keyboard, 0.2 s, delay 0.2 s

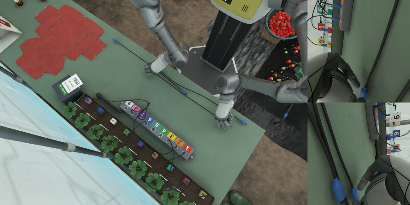R -61 983 553, -55 71 45, -63 1 -78, 11, tips 17 32 122, 18 70 124, 7 47 80, -11 44 71. L 352 982 216, 55 71 -45, 63 0 77, 10, tips 17 -32 122, 18 -70 124, 7 -47 80, -11 -43 71. Base. Camera 1817, -3 95 32, 100 3 0

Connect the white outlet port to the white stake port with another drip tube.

R> f3 x1 L> d1 f2 w1 x1
